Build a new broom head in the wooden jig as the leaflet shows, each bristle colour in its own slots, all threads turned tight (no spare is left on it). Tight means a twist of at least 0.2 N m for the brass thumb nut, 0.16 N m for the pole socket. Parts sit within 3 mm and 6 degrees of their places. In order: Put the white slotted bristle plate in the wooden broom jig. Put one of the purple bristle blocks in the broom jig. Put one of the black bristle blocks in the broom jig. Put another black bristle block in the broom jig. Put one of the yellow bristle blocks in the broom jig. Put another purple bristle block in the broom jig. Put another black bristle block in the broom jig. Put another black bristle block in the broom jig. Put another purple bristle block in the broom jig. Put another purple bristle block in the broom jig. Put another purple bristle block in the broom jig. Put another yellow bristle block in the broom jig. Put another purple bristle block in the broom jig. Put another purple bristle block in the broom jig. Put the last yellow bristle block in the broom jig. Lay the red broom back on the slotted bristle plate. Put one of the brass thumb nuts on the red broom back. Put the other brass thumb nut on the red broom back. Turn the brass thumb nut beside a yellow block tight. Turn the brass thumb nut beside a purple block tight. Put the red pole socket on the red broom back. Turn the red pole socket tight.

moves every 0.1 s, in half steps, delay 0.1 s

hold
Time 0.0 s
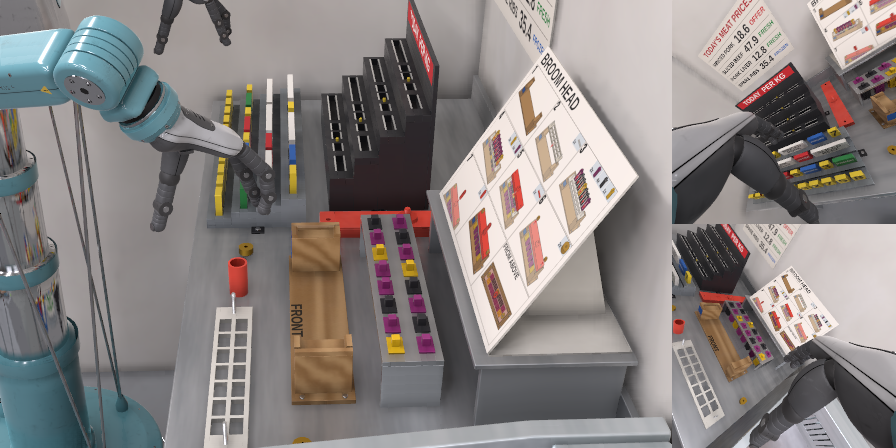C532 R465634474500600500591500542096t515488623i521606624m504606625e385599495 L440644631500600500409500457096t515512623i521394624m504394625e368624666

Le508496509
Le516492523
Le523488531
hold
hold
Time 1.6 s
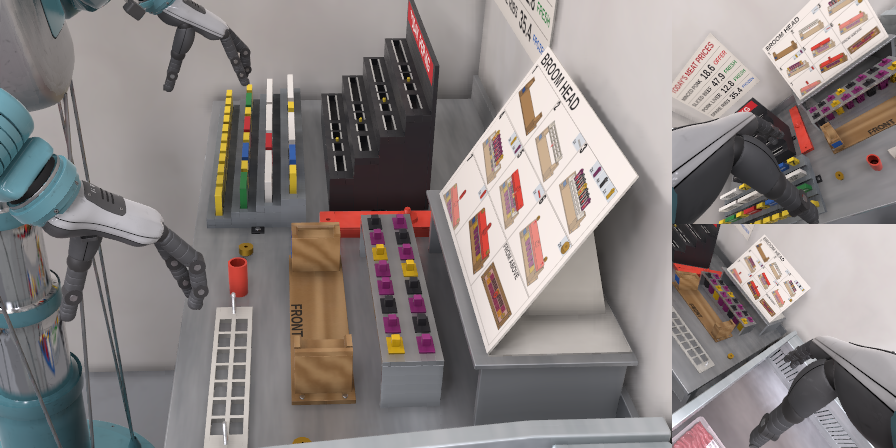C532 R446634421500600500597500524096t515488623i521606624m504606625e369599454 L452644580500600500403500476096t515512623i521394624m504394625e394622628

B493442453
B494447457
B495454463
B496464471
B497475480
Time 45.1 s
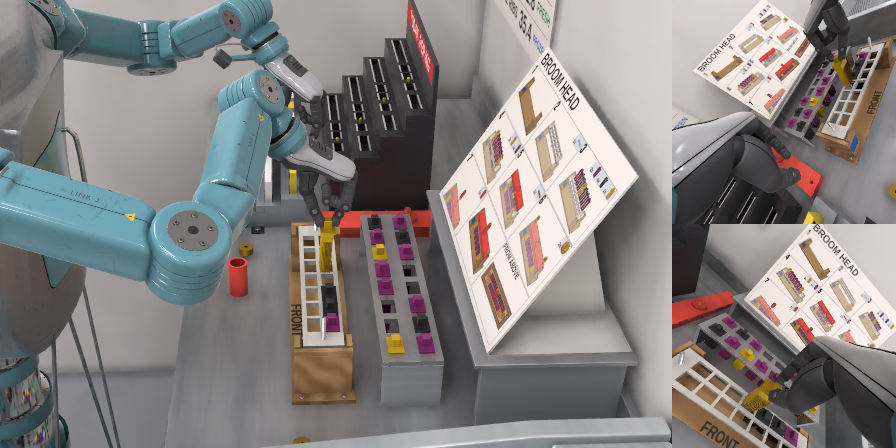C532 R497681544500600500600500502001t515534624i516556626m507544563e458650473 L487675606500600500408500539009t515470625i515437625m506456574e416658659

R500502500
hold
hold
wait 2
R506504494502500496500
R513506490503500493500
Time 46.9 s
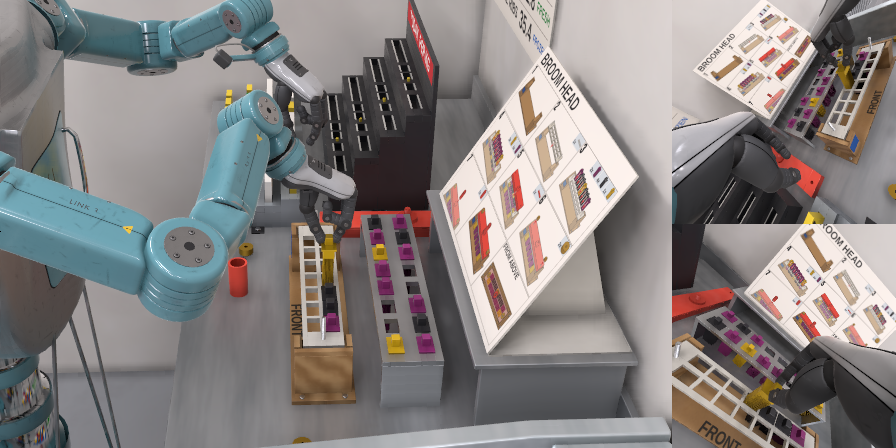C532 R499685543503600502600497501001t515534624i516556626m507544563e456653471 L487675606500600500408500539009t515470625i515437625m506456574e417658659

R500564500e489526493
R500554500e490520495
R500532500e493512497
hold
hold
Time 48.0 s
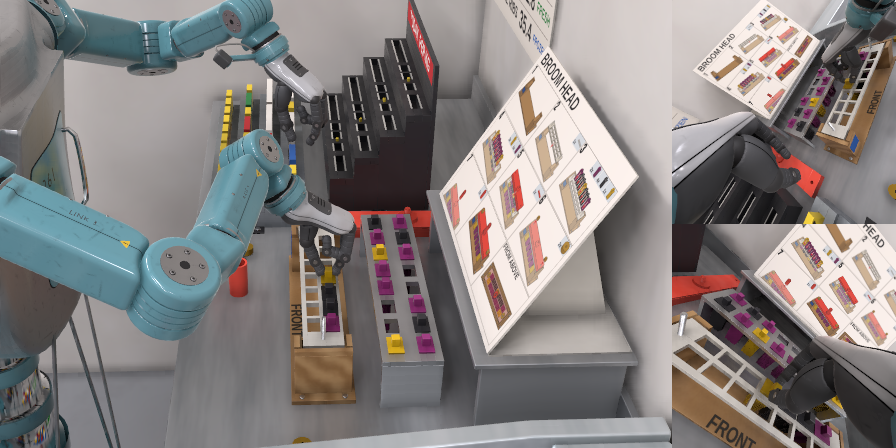C532 R499700543503600502600497501001t515534624i516556626m507544563e454659471 L487675606500600500408500538009t515470625i515437625m506456574e416658659

Rt500499500 L513506487500496500500
R500498500t500498500i500502500 L526514473500490500500
R500486500t500498500i499503500 L542522456500484500500
R501472497t500495500i499507500m500500502 L556528441500480500500
R499452487500494500500t500497500m500499505 L563530434500476500500
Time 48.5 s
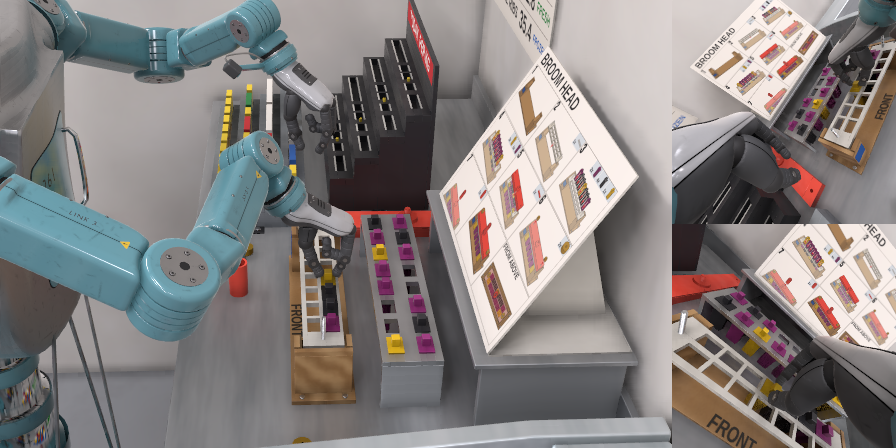C532 R499698543503600502600497501006t515531624i516559626m507544563e454658471 L494678599500600500405500531009t515470625i515437625m506456574e425662650

R497440472500486500500t500499500i500504499m500499504 L564532431499476498500
R495440445500482500500t500501500m500499507 L564532431501476497500
R494450420498480501500e489468411 L564534431502476499500
R492464402499480503500m500500505e475470396 L563538434500476500500
R491474396499478503500e460476394 L557542440499476498500
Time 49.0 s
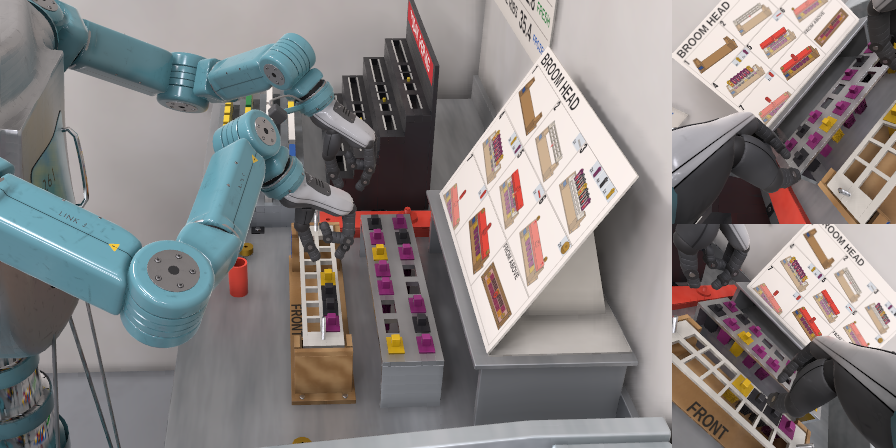C532 R498684529503600501599497515009t515529624i515564625m507543571e452650452 L511687581499600500400499509009t515470625i515437625m506456574e439665629

R491480396499478503500m500500502e449478395 L542546456501480497500
R489482397498478501500i500499500e443474401 L524548474501484497500
R491482396498480501500 L512542488
R491480396499480503500m499501501 L503530498t500496500i500502500
R491480396499480503500 L500518500t500494500i500504500
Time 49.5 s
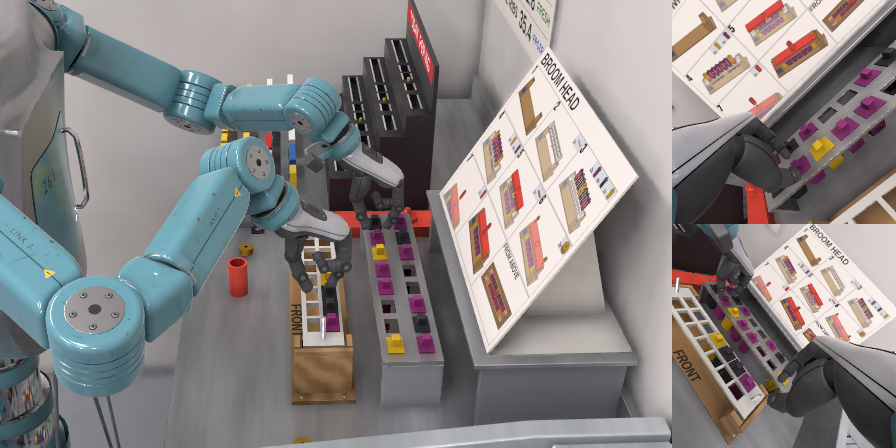C532 R495679501501600501594498534009t515530624i516564625m507543574e436644426 L519698572500600500400500495009t515470625i515437625m506456574e441668619

R490482401498480501500 Li500504500
R493486422498484501500 L500502500t500495500i500505500
R496490446498488501500 Lt500495500i501505500
R499494471 Lt500497499i500502499
Lt501494498i501506498m500500498
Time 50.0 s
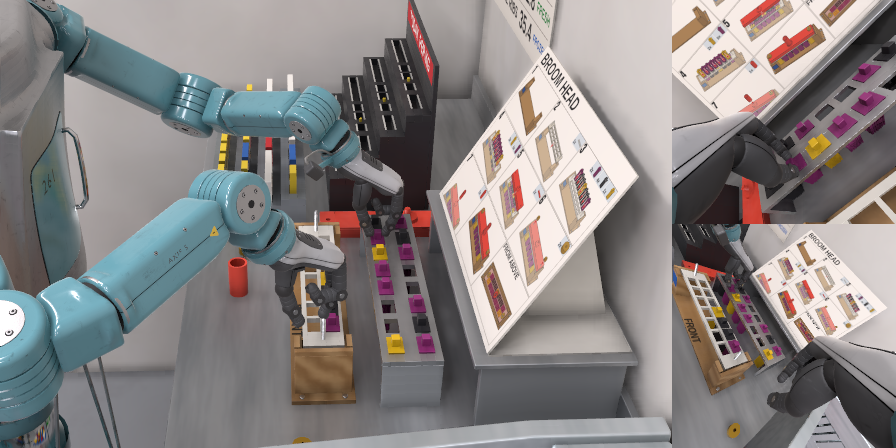C532 R493675481501600500588499548009t515530624i516564625m506544574e423638416 L519700572500600500400500496001t515464625i516441626m506456574e441668619

Lt501492497i501507497m500500497
Lt500491497i501508497
Lm500500497
Li501508498m500500497
L500486500t501492498m500500497
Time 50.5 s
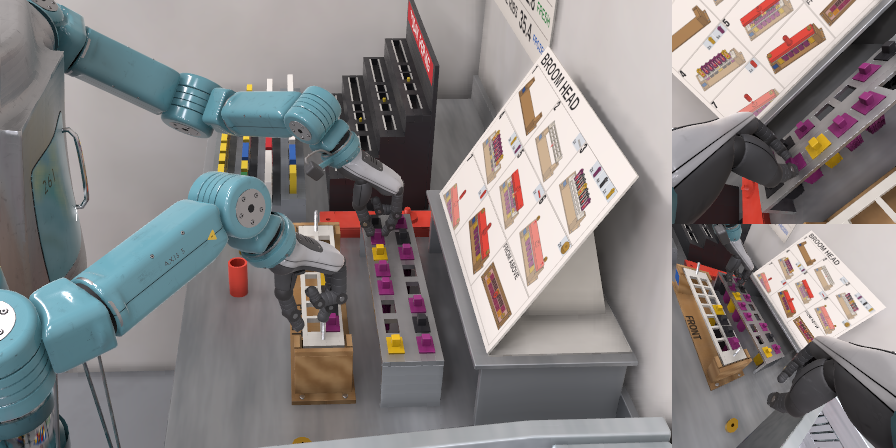C532 R493675480500600500588500548009t515530624i516564625m506544574e423638416 L519700573500600500400500496000t515463624i516441625m506456571e441668619

L500460500
L500428500m500500497
L500404500
L485402498500498500500e521458504
L454420493m500500497
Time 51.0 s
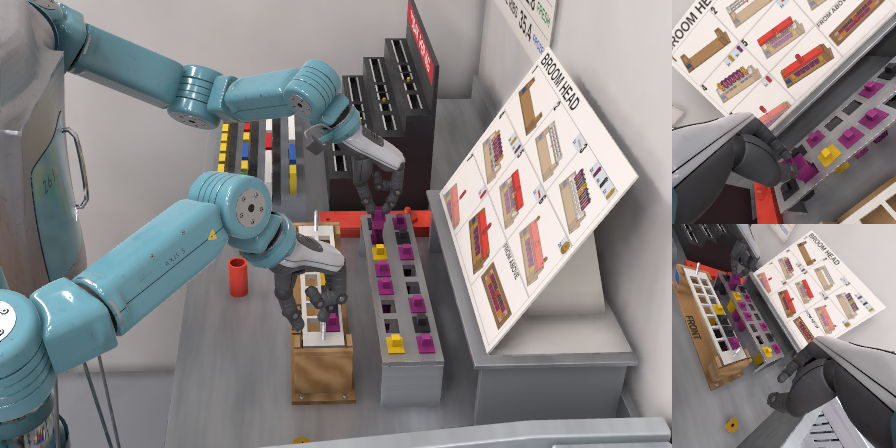C532 R493675480500600500588500548009t515530624i516564625m506544574e423638416 L519687573500600500400500496000t515464625i516441626m506456567e444663619

L421450489501498502500
L398480486501496502500
L408510487m500499498
L438536490
L467540496
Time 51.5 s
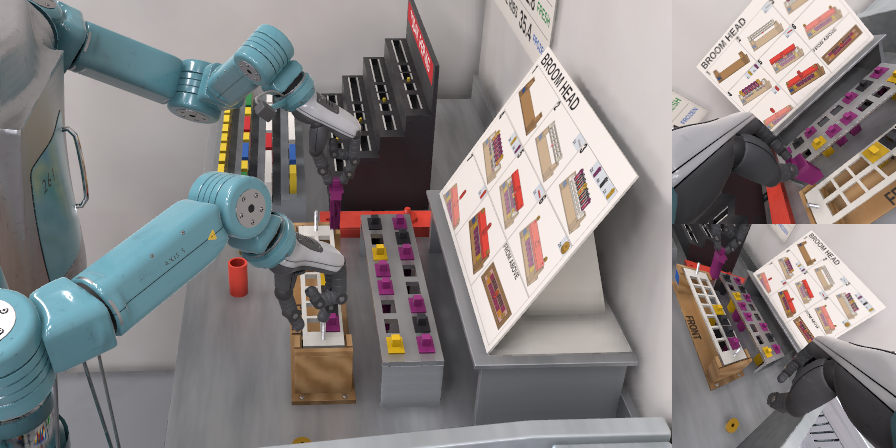C532 R493675480500600500588500548009t515530624i516564625m506544574e423638416 L499675570501600500400501493000t515464625i516441626m507456564e442664623

L487524498498498501500
hold
hold
hold
hold
hold
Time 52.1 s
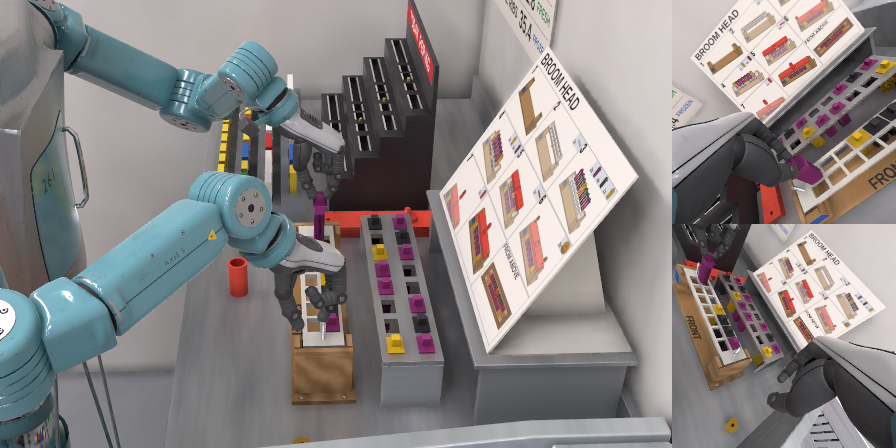C532 R493675480500600500588500548009t515530624i516564625m506544574e423638416 L495681569500600500400500492001t515464625i516441626m507455563e439668624

hold
L507502508499500498500
L514504512498500497500
L511506510
L504506502
L500510500
L500514500
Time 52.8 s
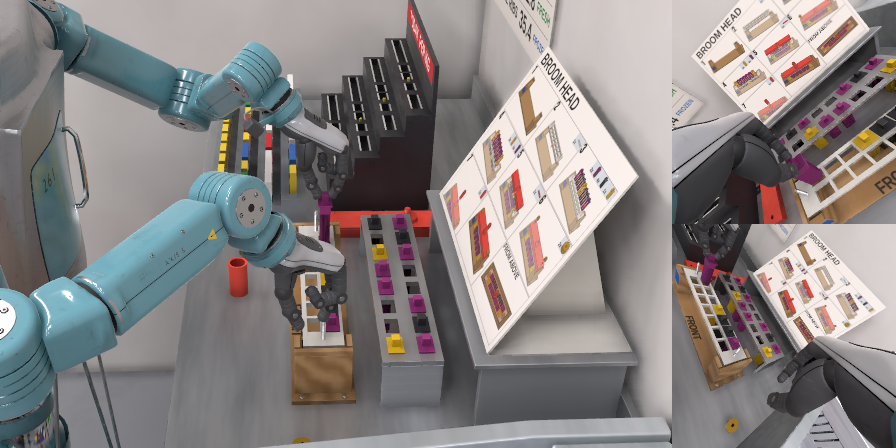C532 R493675480500600500588500548009t515530624i516564625m506544574e423638416 L497682571502600499400502492001t515464625i516441626m507455563e438668625

L501512502
hold
L500500500
hold
L500504500
L500528500
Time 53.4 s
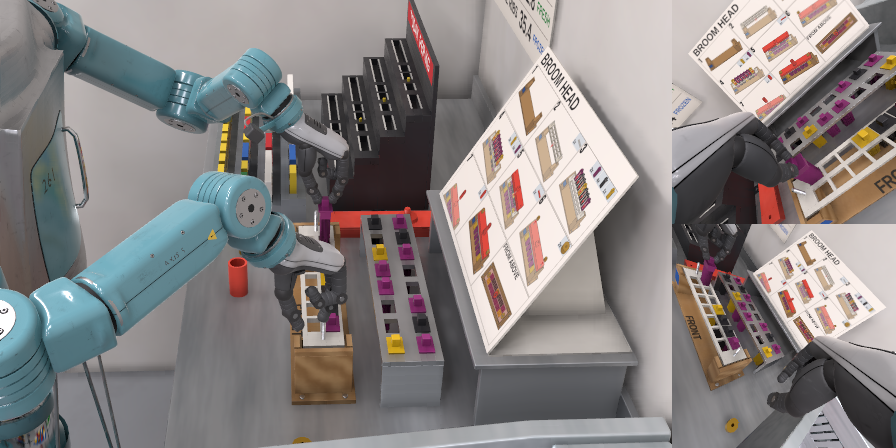C532 R493675480500600500588500548009t515530624i516564625m506544574e423638416 L497684571502600499400502492001t515464625i516441626m507455563e437669625

L500556500
L500564500e478522511
L500554500e481516511
L499532498
hold
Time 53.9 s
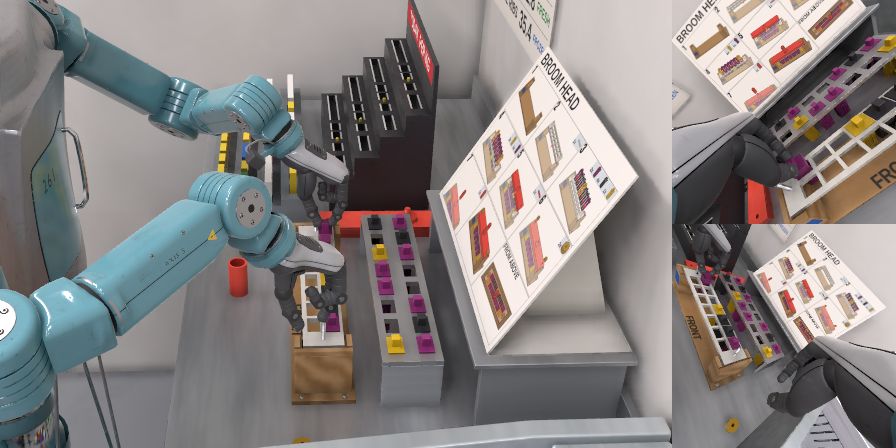C532 R493675480500600500588500548009t515530624i516564625m506544574e423638416 L497696571502600499400502492001t515464625i516441626m507455563e433673627

L498502501
hold
Lt502492497
L500508500
L500514500t502494498i501506498
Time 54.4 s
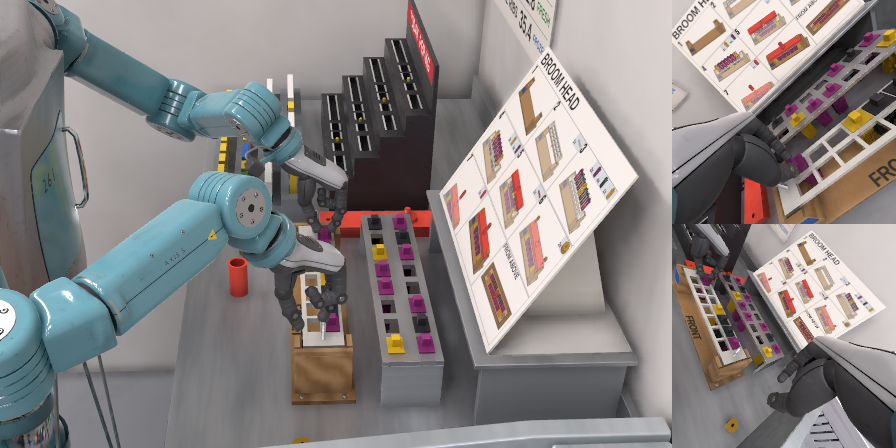C532 R493675480500600500588500548009t515530624i516564625m506544574e423638416 L497697571502600499400502492001t515463625i516441626m507455563e433674627

L500512500t500498500i500502500
L502506499t499501500i500499500
Lt499501500i500499500
L500496500t500502500i500498500
L500486500t500502500i500497500
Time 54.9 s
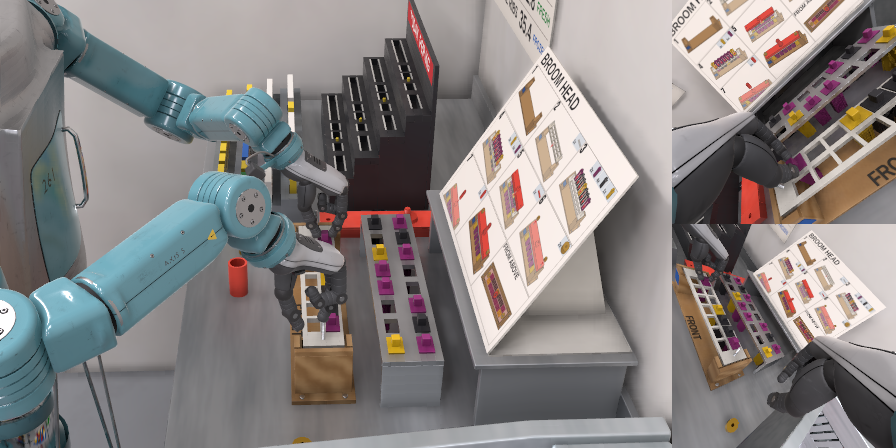C532 R493675480500600500588500548009t515530624i516564625m506544574e423638416 L497700571502600499400502492003t515465625i516440626m507455563e432675627

L501474502t500505500i499495500m500500502
L511464507500502500500i500497500m500499504
L526460517m500501505
L549472531501502502500m500502507
L565488543
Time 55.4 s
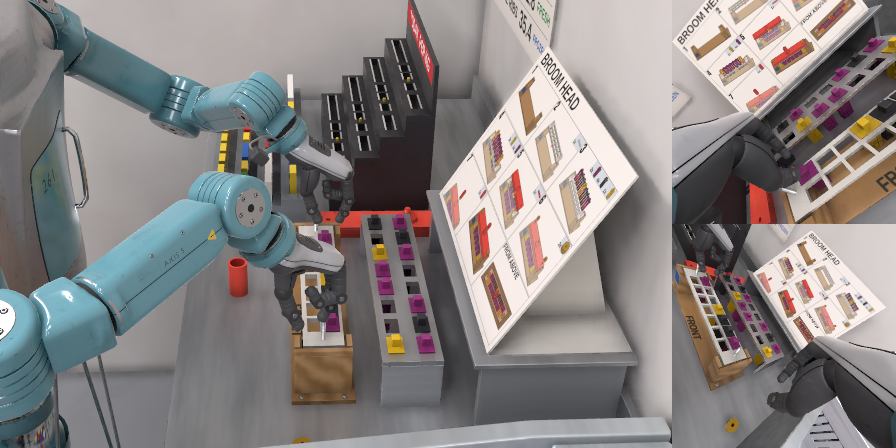C532 R493675480500600500588500548009t515530624i516564625m506544574e423638416 L501692573502600499400502493010t515470625i516435626m507455567e436670628

L574500549501502502500m500501505
L570508547
L550526533500502500500m500500502
L527540519
L511540507
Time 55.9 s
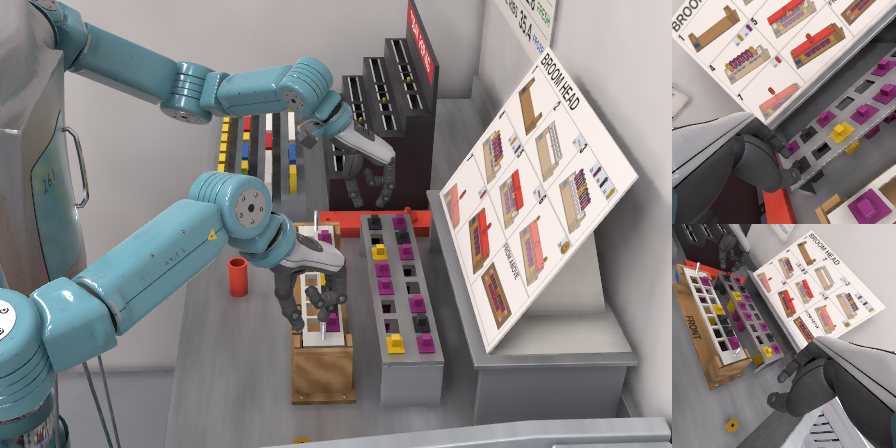C532 R493675480500600500588500548009t515530624i516564625m506544574e423638416 L517695584500600499400500495009t515470625i516435626m507457573e438667628

L503528501502500499500t500496500i500504500
L500516500t500494500i500507500
L500508500
Lt500495500i501507500
Lt500499499i500503499
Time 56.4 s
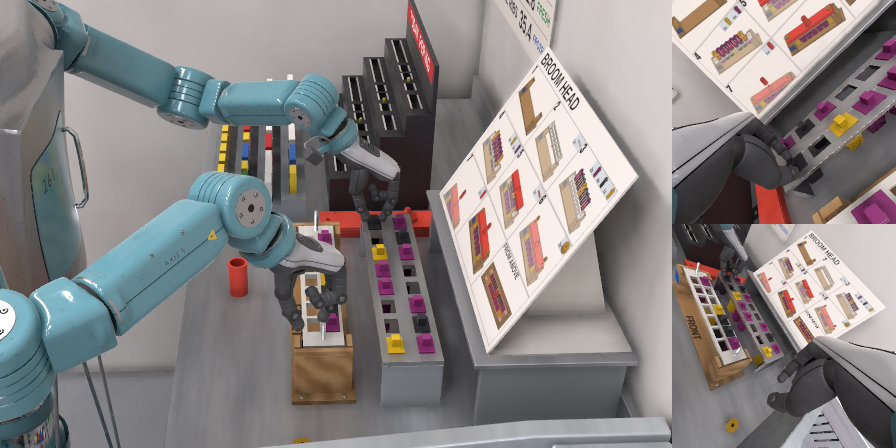C532 R493675480500600500588500548009t515530624i516564625m506544574e423638416 L518700584500600500400500495002t515466625i516441626m507457574e437668627

Lt501495498i501506498
Lt501491497i501509496m500500497
L500496500
L499472498m500500497
L499444498m500500497e516474507
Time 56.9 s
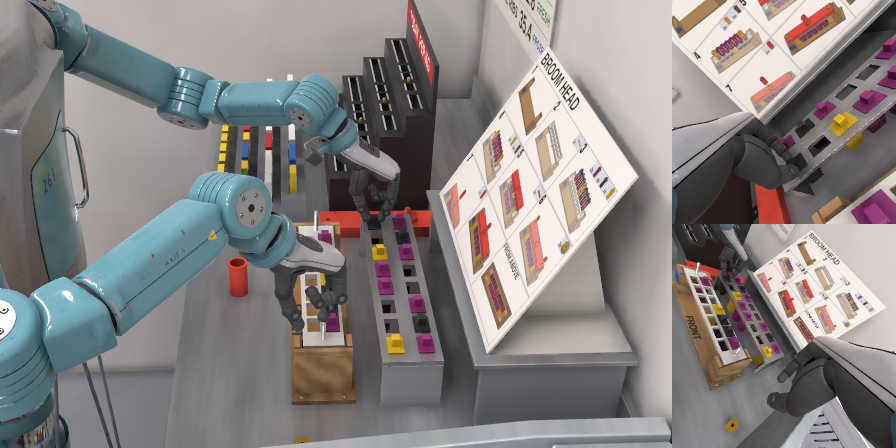C532 R493675480500600500588500548009t515530624i516564625m506544574e423638416 L518700584500600500400500495000t515465624i516443625m507457572e437668627

L500414500m500500497
L498400497m500500497
L481410476
L459434455m500500497
L444464438500498500500
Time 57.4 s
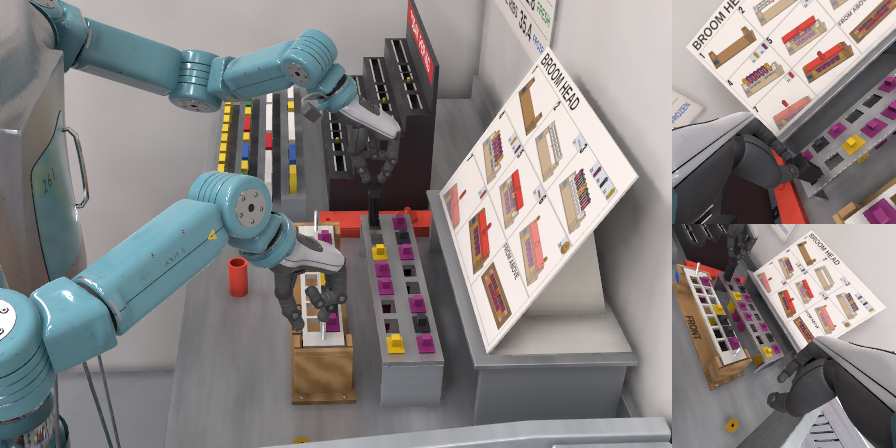C532 R493675480500600500588500548009t515530624i516564625m506544574e423638416 L515678581500600500400500495000t515465624i516443625m507456568e443660626

L435486427500496500500
L430500423i501508498m500500497
L435508427501498502500
L452526447
L473540470m500499499
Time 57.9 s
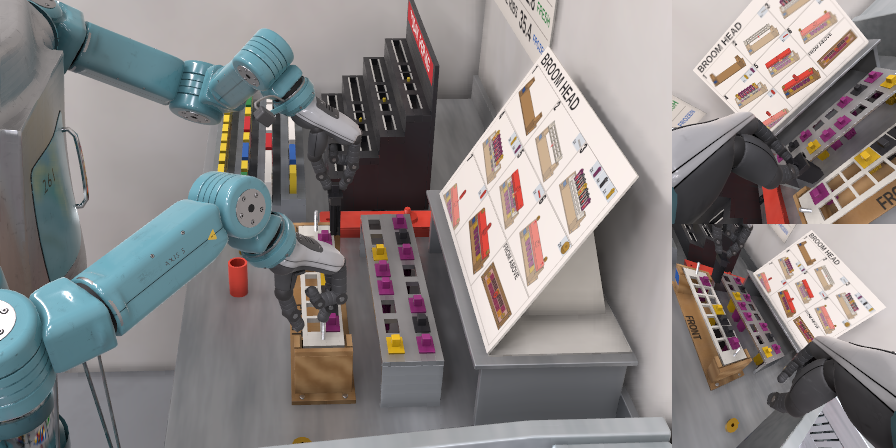C532 R493675480500600500588500548009t515530624i516564625m506544574e423638416 L498676563501600500400501493001t515465624i516442626m507456564e444664617

L487530487
hold
hold
hold
hold
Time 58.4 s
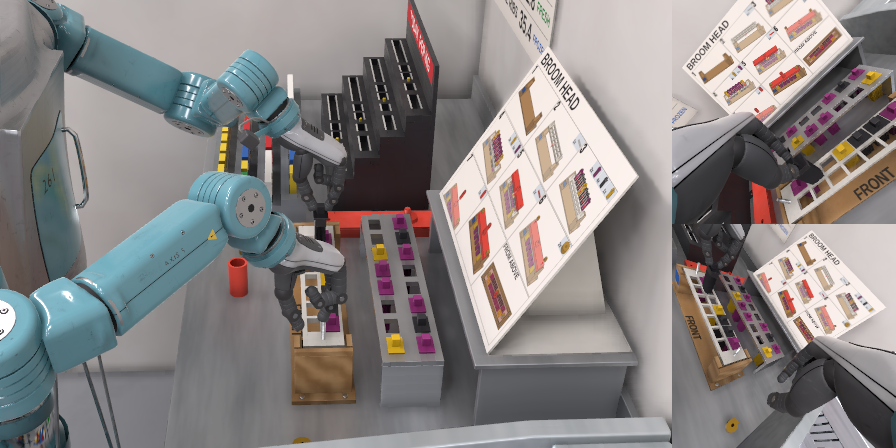C532 R493675480500600500588500548009t515530624i516564625m506544574e423638416 L496681560500600500400500493001t515465624i516442626m507455563e442666617

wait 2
L507502508499500498500
L513504513498500497500e497498518
L511506510
L504506502
L500510500
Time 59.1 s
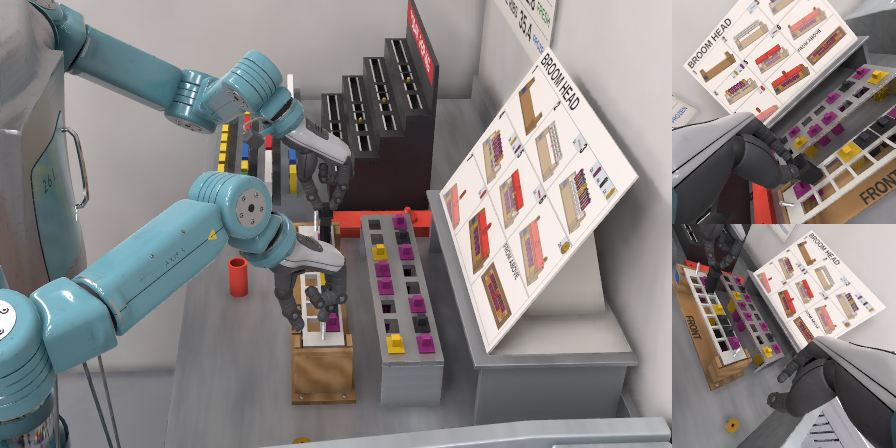C532 R493675480500600500588500548009t515530624i516564625m506544574e423638416 L498682562501600499400501493001t515465624i516442626m507455563e442666619

L500514500
L500512500
hold
hold
hold
L500528500
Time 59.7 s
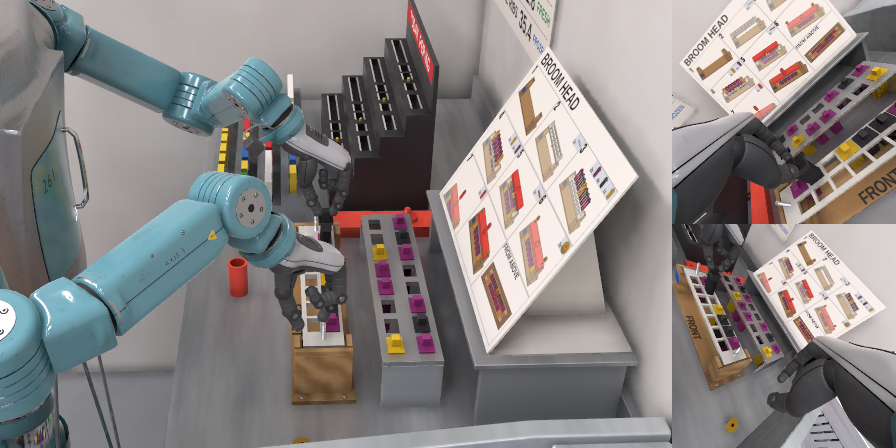C532 R493675480500600500588500548009t515530624i516564625m506544574e423638416 L498684562501600499400501493001t515465624i516442626m507455563e441667619

L500556500
L500564500
L500556500
L498534501
hold
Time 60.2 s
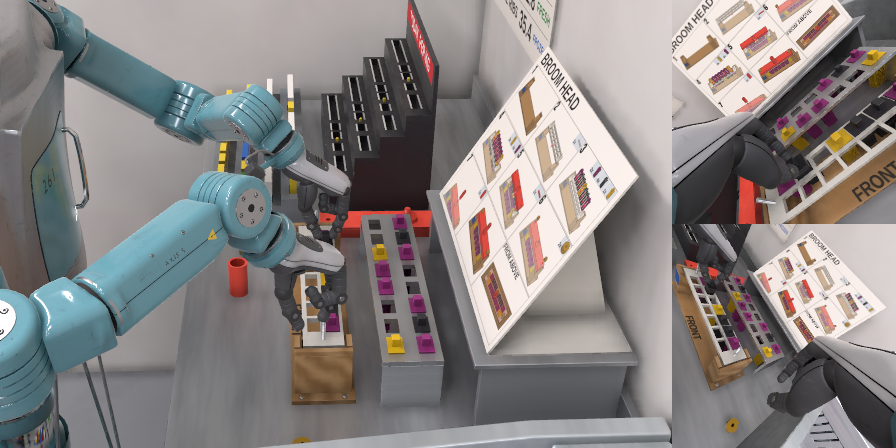C532 R493675480500600500588500548009t515530624i516564625m506544574e423638416 L498697562501600499400501493001t515465624i516442626m507455563e437673620

hold
hold
L502508499
L502514499t501494498i501506498
L500514500t500498499i500502499
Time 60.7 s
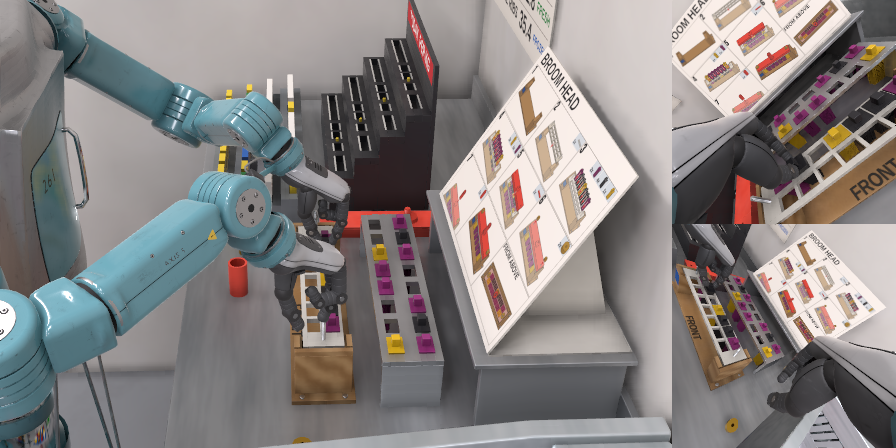C532 R493675480500600500588500548009t515530624i516564625m506544574e423638416 L498698562501600499400501493001t515465624i516442626m507455563e436673620

Lt500501500i500499500
Lt500501500i500499500
L500496500t500502500i500498500
L500486500t500502500i500498500
L503474501t500505500i499494500m500500502
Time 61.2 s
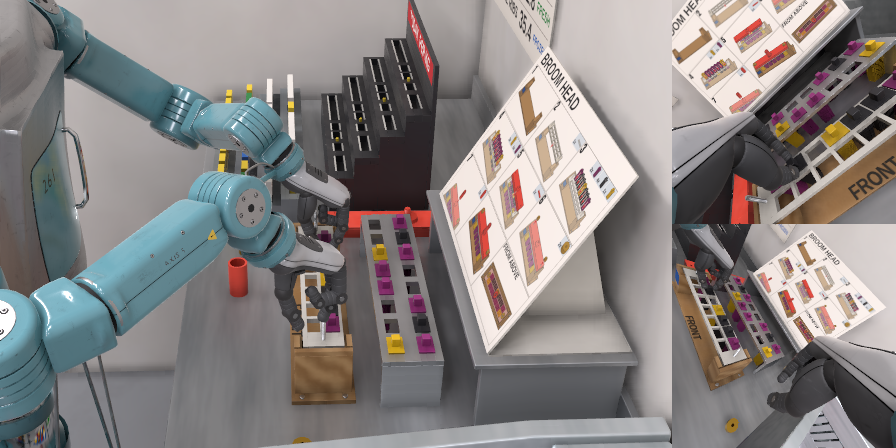C532 R493675480500600500588500548009t515530624i516564625m506544574e423638416 L498699562502600499400501493004t515467624i516441626m507455563e436674620

L520462507t500503500i499495500m500502504
L543458516i499497500m499501507e524466502
L572472527501502502500m499500504e529460501
L594490537m500500503
L605500539m500500502
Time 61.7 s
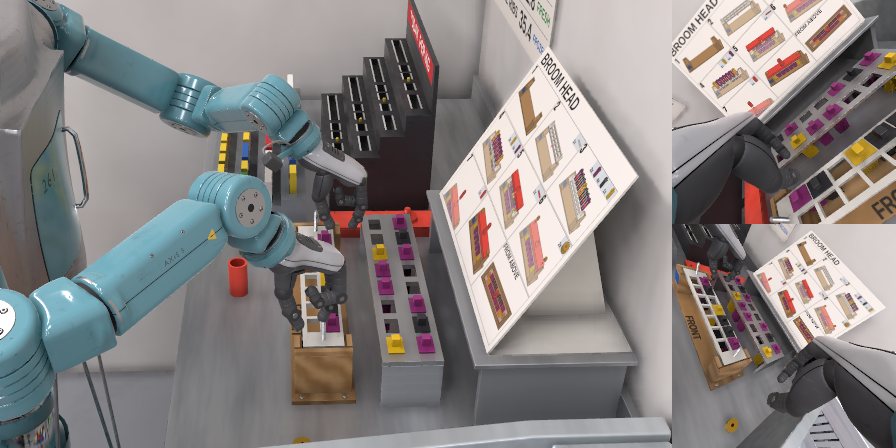C532 R493675480500600500588500548009t515530624i516564625m506544574e423638416 L506691565501600500400501493009t515470624i515435626m506457569e441667620

L602506537500502500500m500500502
L576524529m500500502
L548540518m500500502
L521542508m500500502
L505532501t501498500i501505499m500500503
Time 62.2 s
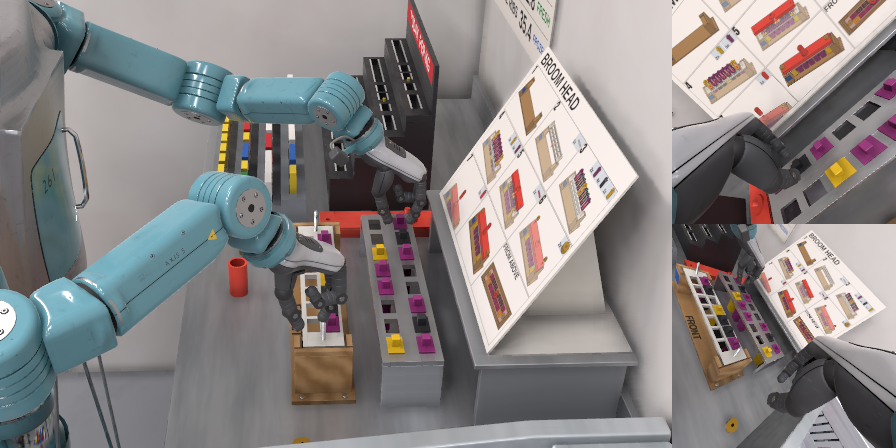C532 R493675480500600500588500548009t515530624i516564625m506544574e423638416 L529697573500600500400500494009t515470624i515435626m507457571e446661615

L500518500t500495500i501507499
Li501507500
L500502500t500496500
Lt500496500i500499500
Lt500498500i500503499
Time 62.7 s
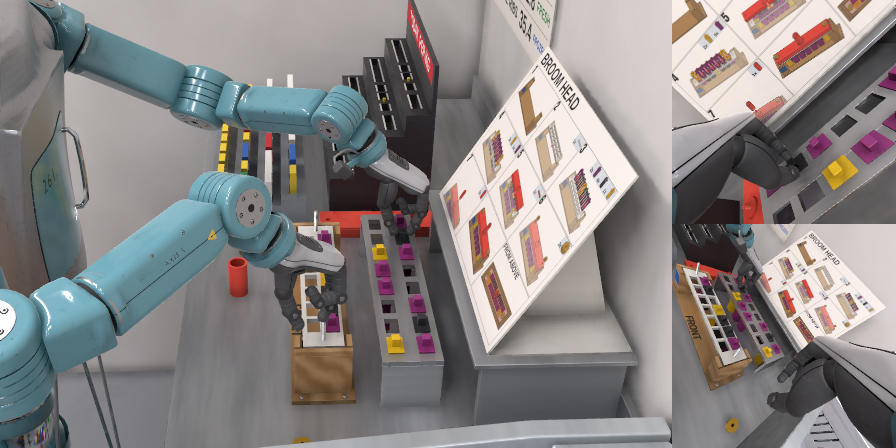C532 R493675480500600500588500548009t515530624i516564625m506544574e423638416 L529700573500600500400500495002t515466624i516441626m507457574e445662615

Lt501495498i501507497m500500498
L500496500t501494498i502510497m500500497
L500474500m500500497
L500444500t500493498m500500497
L500414500500502500500t500492498m500500497
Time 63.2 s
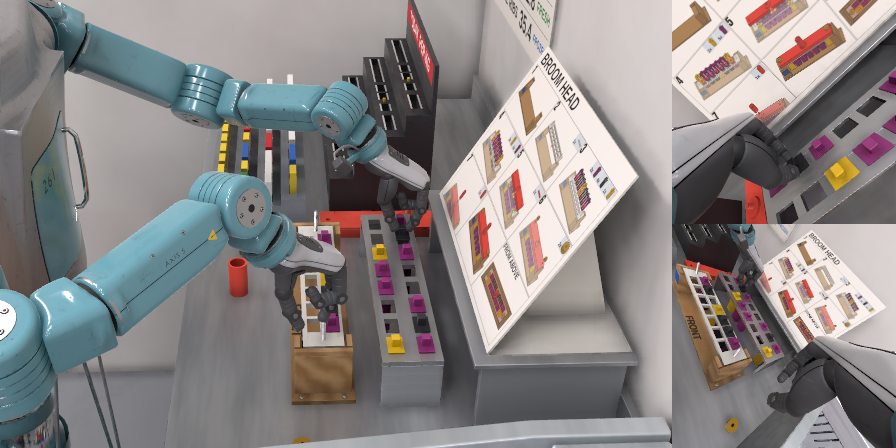C532 R493675480500600500588500548009t515530624i516564625m506544574e423638416 L529696573500600500400500494001t515466624i517443625m507457571e446662615

L496400498m500500497e522452505
L479410485
L455436468500498500500t501492498m500500497
L436466455
L427486448501498502500
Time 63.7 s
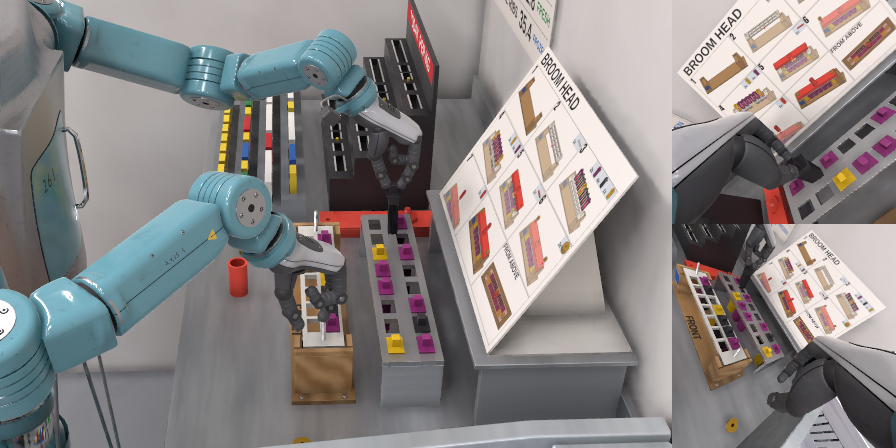C532 R493675480500600500588500548009t515530624i516564625m506544574e423638416 L521675568501600500400501494001t515465624i517443625m507457567e449655616

L423496446499496503500i500508498m500500497e497510495
L422498444e502498499
L423504446500498500500e504490500
L428510450m500499498e505488497
L448526464e502494499
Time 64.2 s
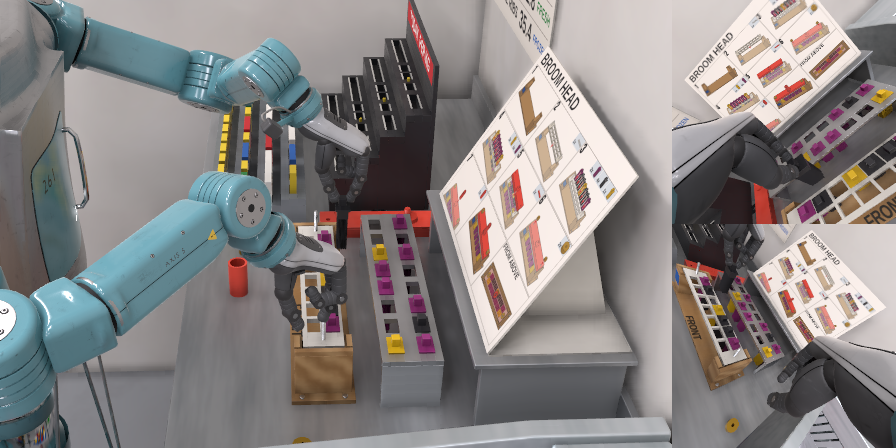C532 R493675480500600500588500548009t515530624i516564625m506544574e423638416 L500675554501600500400501492001t515465624i516443626m507456564e449655615

L471538478e497506499
L488528491
L495510496498498501500
hold
L500500500
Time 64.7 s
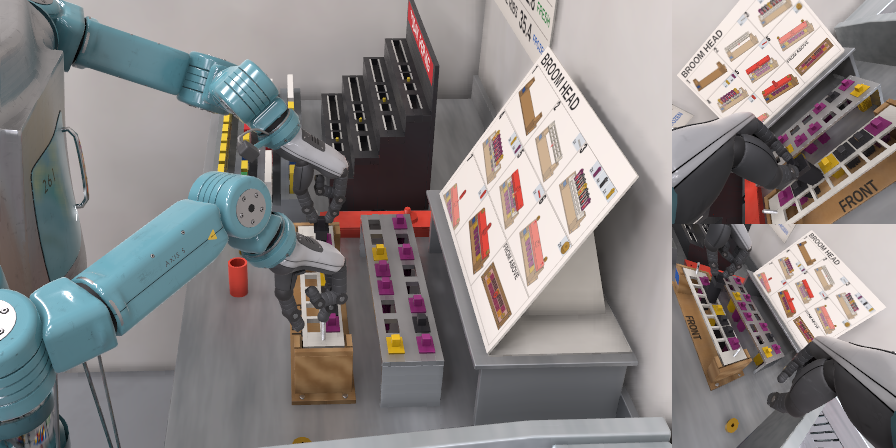C532 R493675480500600500588500548009t515530624i516564625m506544574e423638416 L496681551501600499400501491001t515465624i516443626m507455563e449656615

hold
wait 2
L509502507
L514504512501500497500
L513506511
L505506504499500498500
